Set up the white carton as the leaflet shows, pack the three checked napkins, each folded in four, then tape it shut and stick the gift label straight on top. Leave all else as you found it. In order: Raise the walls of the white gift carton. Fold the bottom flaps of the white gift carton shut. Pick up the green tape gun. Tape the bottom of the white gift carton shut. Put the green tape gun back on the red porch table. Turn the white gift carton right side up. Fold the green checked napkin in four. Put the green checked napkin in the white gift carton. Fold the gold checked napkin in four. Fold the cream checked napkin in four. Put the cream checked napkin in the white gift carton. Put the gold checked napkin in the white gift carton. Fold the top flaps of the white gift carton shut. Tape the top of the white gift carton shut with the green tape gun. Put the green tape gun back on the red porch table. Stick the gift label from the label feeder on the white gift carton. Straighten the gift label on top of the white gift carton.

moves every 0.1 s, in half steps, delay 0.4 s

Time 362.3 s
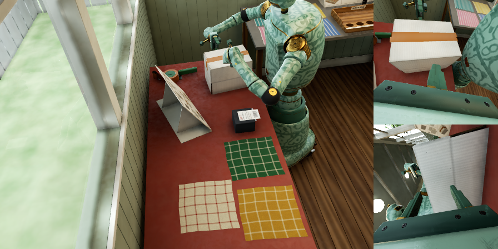C544 R525795734521500402500600500070e580776809 L542770658510568572599499487000e577761565

R505518483 L502558507500498500500
R505520481 L504566507
R505520481 L504566507
R505520481 L502566507499498502500
R505520483 L502568507
R503520482 L502566507500498500500
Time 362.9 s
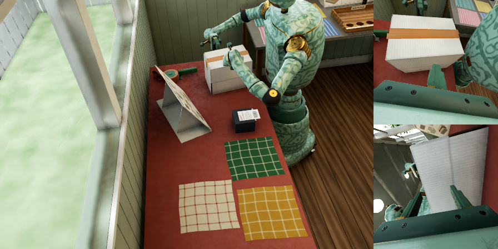C544 R526797732521500402500600500070e580777808 L542777658510568572599499487000e579765566

R504520480 L502566507
R505520481 L502568507500498500500
R505518483 L504564507499496502500
R503510488 L503538503
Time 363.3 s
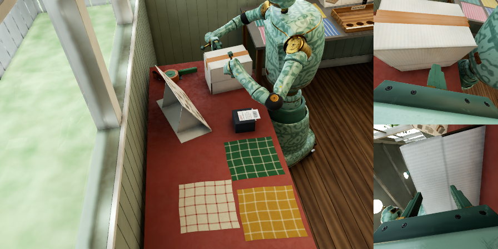C544 R527802728521500402500600500070e580780806 L543792660509569572599500488000e583773567

L502510501
R502500501 L500500500500500500500
hold
hold
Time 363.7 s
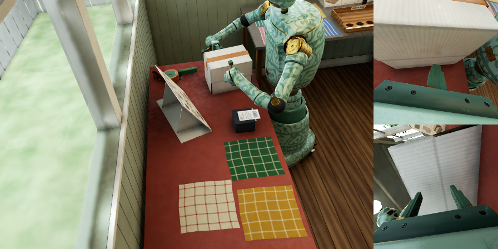C544 R528806724521500402500600500070e579783804 L543807662508568573599500490000e587780569

R506500493 L500498508
R514500487 L499498518
R516500486 L497498524
R514500487 L498498522
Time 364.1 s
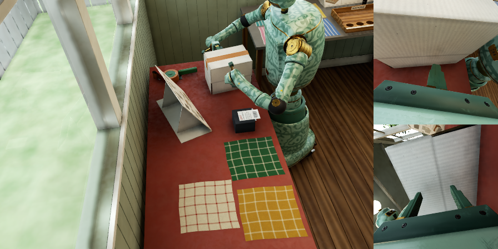C544 R528807723521500402500600500070e579784803 L543808662508568573599500490000e587781569

R509500490 L500500515
R504498493 L499500510
R502498492 L500498508
R502500492 L498498506
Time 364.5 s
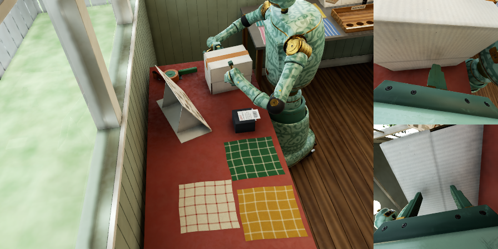C544 R530807721521500402500600500070e581784804 L543808665508568573599500490000e585782571

R502500494 L498500506
R502498494 L500500506
hold
hold
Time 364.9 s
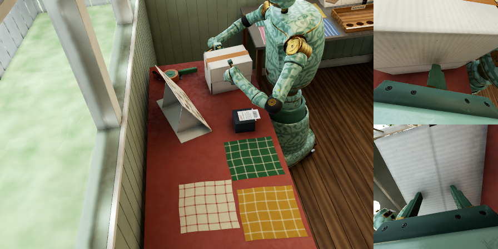C544 R531807719521500402500600500070e581784804 L542808668508568573599500490000e584783573

R504500495 L501498504
R504498493 L500496506
R504486493 L500486506
R504476493 L500476506
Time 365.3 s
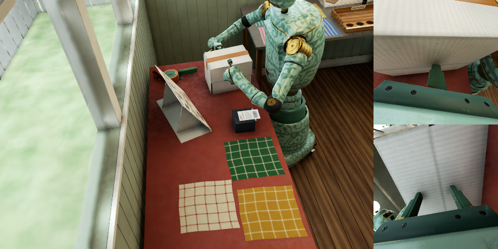C544 R531807718521500402500600500070e581785803 L542808669507569572599500490000e583783573

R504472493 L500470506
R504470493501498504500 L502470507
R505472491498498514500 L503470505
R505474489495500524500 L501472502
R507474490494500529500 L502472501
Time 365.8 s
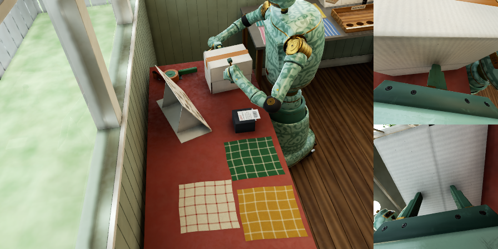C544 R531804718521500402500600500070e581784804 L542806669507569572599500490000e582782573

R507474490493498531500 L504474501
R505476489494498529500e502506499 L503474503
R505476489494500529500e503506497 L503474503
R505478489493500531500e502504499 L504478501
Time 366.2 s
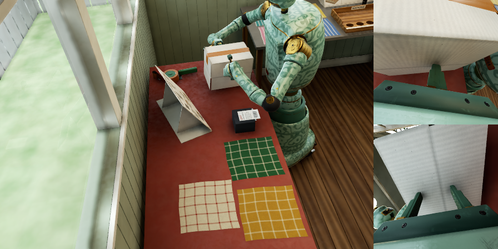C544 R531798718521500402490600498070e581782806 L542800668507569572599500490000e580779572

R506482487493498533500 L504480501
R506486487493498533500 L504484501
R505486489493500533500 L503484503
R507486490493500533500 L504484501
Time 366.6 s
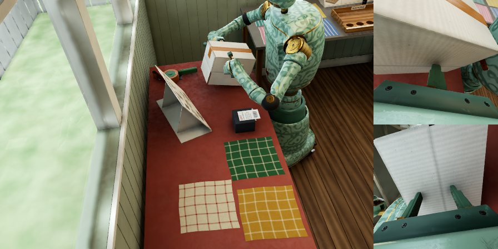C544 R532793717521500402468595493070e582782806 L542795667507569572600500490000e579776571

R507486490493500531500 L504486501
R505490489494500529500 L504490501
R505494489494498527500 L503494503
R505496489494498527500 L503496503
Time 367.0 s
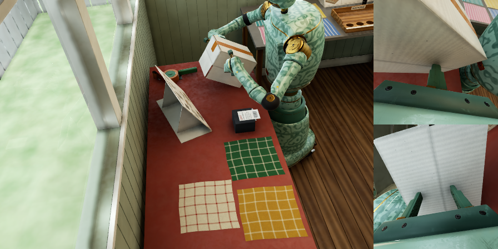C544 R532790716521500402446583488070e583782806 L543791666507569572600500490000e579774570

R505496489494500527500 L503496503
R505498489494500527500 L503496503
R505498489495500526500 L503496503
R505498491496500515500
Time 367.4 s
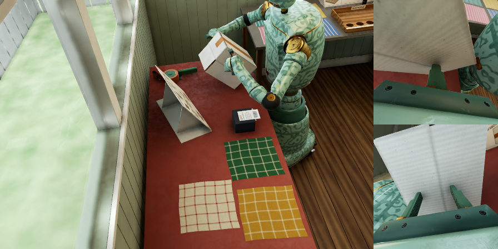C544 R533788715521500402428568485070e583783806 L543789665507569572600500490000e579773569

hold
hold
R505498491498500514500 L503498503
R505500489494500527500 L504498501
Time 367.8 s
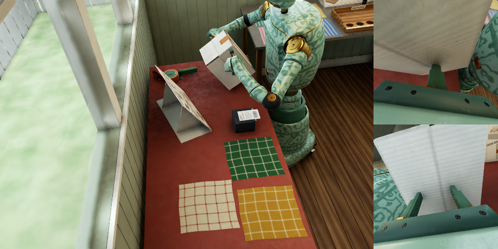C544 R533787714521500402416552482070e583784805 L544789665507569572600500490000e580772568

R506500487493500533500 L504500501
R506500487493500533500 L506500502
R505498489493498533500 L506498502
R505498489493498533500 L506498502
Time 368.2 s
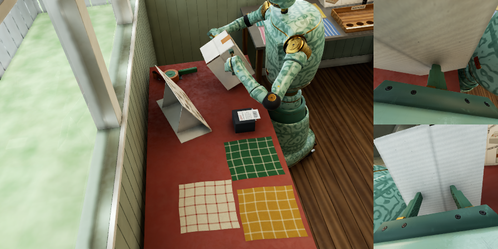C544 R533787714521500402413546482070e584785805 L544789664507569572600500490000e580772568

R505500489493500533500 L504500501
R505500489493500533500e505516489 L504500501
R506500487493500533500 L504500501502502499500
R506500487493500533500 L504500501
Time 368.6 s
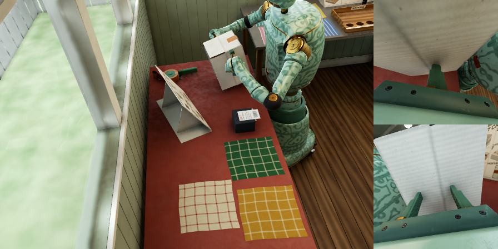C544 R534788713521500402405522479070e584787803 L544789663507569572600500490000e581772567

R505500489493500533500 L504500501
R505502489493500533500 L506500502
R505502489491500533500 L506500502
R505500489491500533500 L503500503
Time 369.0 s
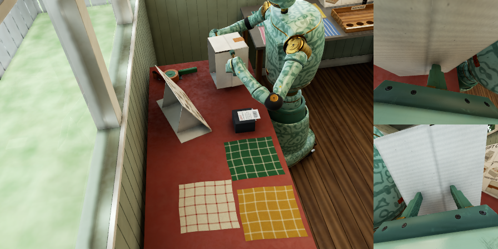C544 R534788712521500402402496479070e585789802 L545789662508569572599500490000e582772566

R505500489493500533500 L503502503
R506502487493500533500 L504502501
R506504487491500531500 L504504501
R505506489491500531500 L504506501
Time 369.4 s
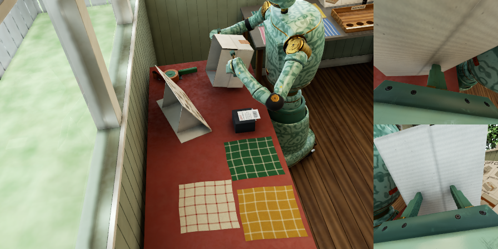C544 R535788711522500402407470479070e585791800 L546790661508569572599500489000e583772566

R505508489493502531500 L503508503
R505508489494502529500 L503508503
R505508489492500529500 L503508503
R505510489492500529500 L504510501
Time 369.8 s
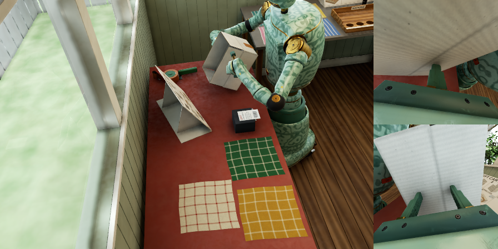C544 R535789710522500402417447481070e586792799 L546790660508569572599500489000e584772565

R506512487492500529500 L504514501
R505514489492500529500 L503516503
R505516489492500529500 L503516503502500501500
R505516489492500529500 L504516501
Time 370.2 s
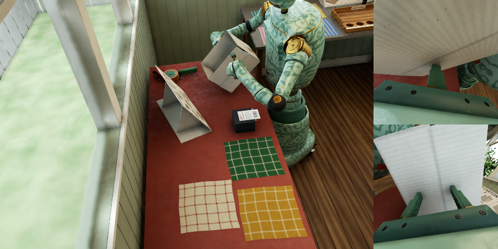C544 R535791709521501402432429485070e586794798 L546792659508569572599500489000e586772564

R506516487491500531500 L504516501
R505516489492500529500 L503518503
R505520489492500529500 L503522503
R505524489492500529500 L503526503
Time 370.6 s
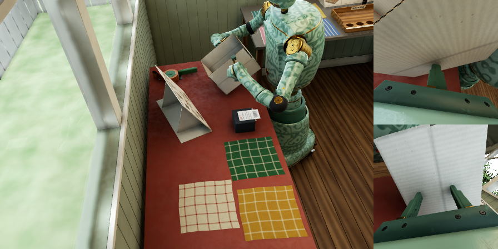C544 R536795708521501402449414488070e587796796 L547796658508569572599500489000e588774564

R505528489492500529500 L503528503
R505528489492500529500 L503528503
R505532491492500529500 L503532505
R504532493492500527500 L502534507e512526510
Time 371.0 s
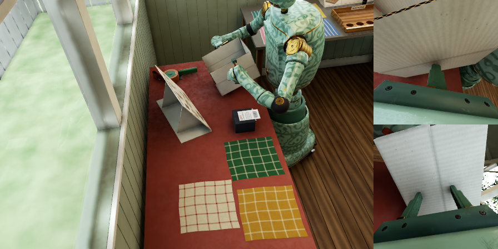C544 R536799707521501402470405493070e588798795 L547800657508569572599500489000e590775564

R502522492495500517500 L502524507
hold
R504498493498500501500
hold
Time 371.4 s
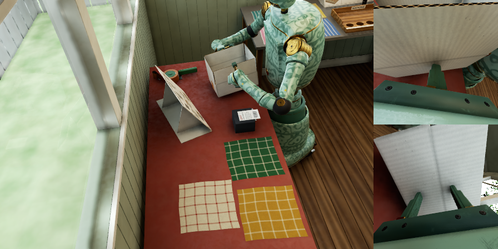C544 R537806706521501402492400498070e589800792 L548807657508569572599500489000e592778564

hold
L500500506
R504502493 L500502506
R504506493 L500506506
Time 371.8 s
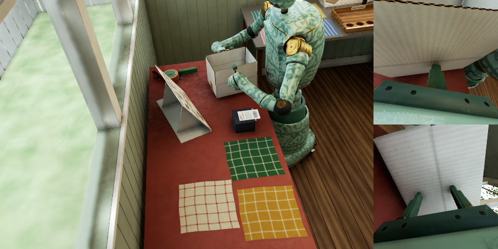C544 R537809706521501402500400499070e589800792 L548810657508569572599500489000e593780565

R504508493 L502508507
R502506492 L502510507
R502506492 L502510507
R504508493 L502510507
R504508493 L500508506
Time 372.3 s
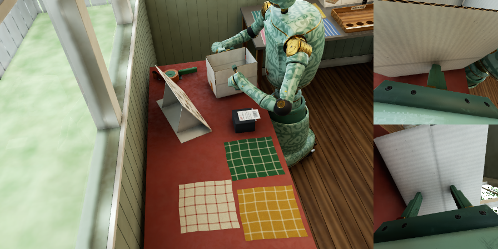C544 R537810706521501402500400499070e589801791 L547811657508569572599500489000e593781565

R504506493 L500508506
R500498500500500500500 L500498500500500500500
hold
L501498502
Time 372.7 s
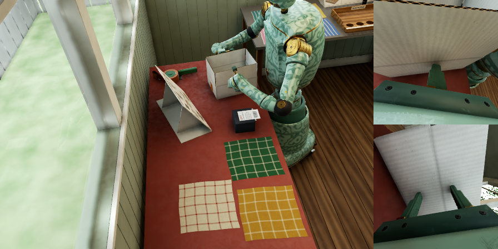C544 R537812706521501402500400499070e589801791 L548813657508569572599500489000e594782566

hold
hold
hold
R500498506 L502496494
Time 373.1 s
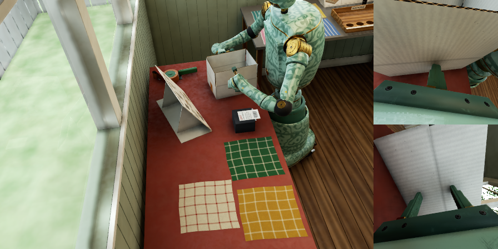C544 R536812706521501402500400499070e589801791 L547814656508569572599499489000e594782566

R499496512 L503494488
R498496516 L504496485
R496494515500502500497 L504492485498500499510
R483472516500508500500 L504472485487498501500
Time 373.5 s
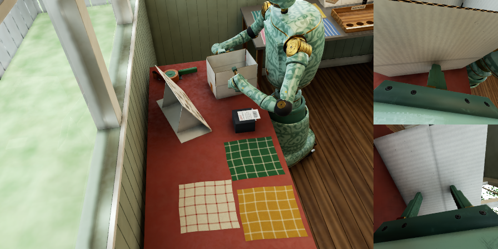C544 R537812707521501402500400499070e589801791 L548813656508569572599499489000e594782566

R470446517500516500496 L503450482477494500511
R466434517500520500500 L503442482473492499500
R466432517500522500497 L502440484471494500510
R466434517500522500500 L502442484471494500500
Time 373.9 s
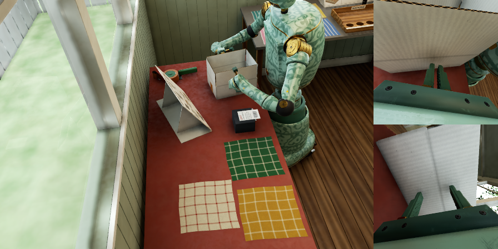C544 R535811710519501402500400499067e590800792 L548811653508570571599499490010e595780564

R464434517500522500500 L502442484471494498505
R461432514498522499500 L494450486471494498500
R455430512498524499495e493496502 L484458489469492500505
R451430513500524500500 L479462492467492499500
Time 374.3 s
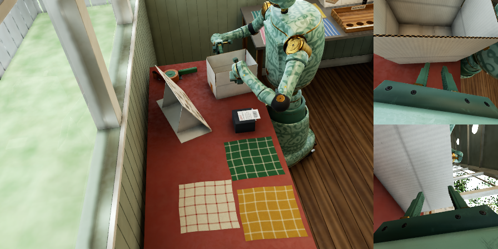C544 R527796714504501400500400499060e591797796 L549798649504583555600498496030e589769561

R453430512499524502500 L479462492469492500505
R453430512499524502500 L479460492469492500500
R453432512498524499495 L481460493467494499505
R453430514498524499500 L482460491467494499500
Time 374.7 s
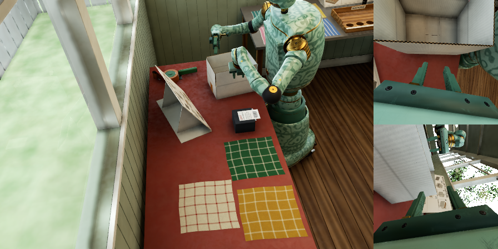C544 R518781717487501401500400499055e591795799 L546788646501594535600498502040e578757564

R457436513500522500500 L484462491471492500500
R473460507500514500500 L489476495483494501500
R493486502 L496490499494498500500
hold
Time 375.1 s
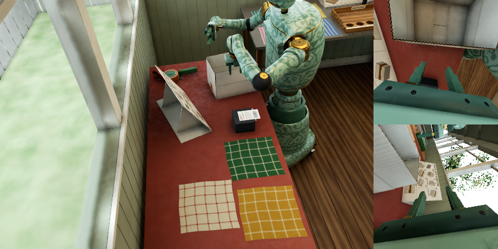C544 R507766720469501405500400499050e586791801 L542779645500599511600499509050e567743571

L502500501
hold
hold
R500500500
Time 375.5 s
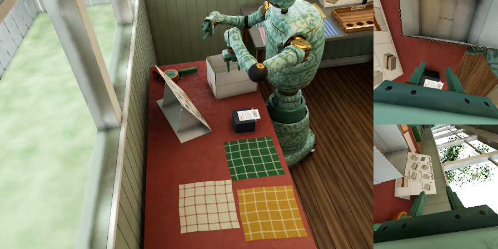C544 R502759721461501408500400499050e582787802 L540775644500600500599500512050e562733576

R500502500
hold
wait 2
R501498498
R501492496498500501500
